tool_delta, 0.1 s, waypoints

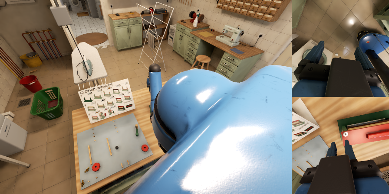R 53 669 690, -1 99 14, 99 0 11, 27. L -623 789 -461, 0 100 0, 57 0 82, 94. Base. Head -55 47. Camera 1767, 0 73 68, 100 0 0

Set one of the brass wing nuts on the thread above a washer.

R452448483501507499500 L500499501500500500500 B500500500 E504501
